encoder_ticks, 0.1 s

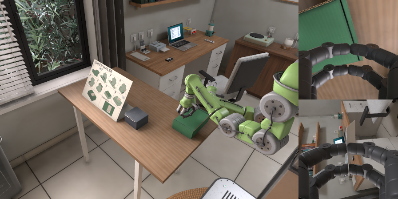R joints -23 -3 23 76 67 106 50, 550 -262 167, 45 -87 -19, -9 16 -98, 0, tips 18 -7 130, 18 5 130, -18 6 130, -18 -6 130. L joints -11 -10 69 54 122 146 27, 504 116 139, 0 0 -100, 27 96 0, 0, tips 18 8 130, 18 -5 130, -18 -7 130, -18 7 130. Torso joints 718. Base. Camera 43 970 953, 54 -59 -60, -70 -71 7
1781,2011,2309,2915,2815,3255,2613,0,18,-7,130,18,5,130,-18,6,130,-18,-6,130,1925,1933,2828,2658,3432,3710,2354,0,18,8,130,18,-5,130,-18,-7,130,-18,7,130,718,0,0,2048

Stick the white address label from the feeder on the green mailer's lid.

1728,1931,2326,2994,2864,3191,2607,0,18,-4,129,18,-1,126,-18,-2,125,-18,3,125,1925,1935,2826,2657,3432,3709,2355,0,18,7,130,18,-3,129,-18,-4,129,-18,4,129,718,0,0,2048
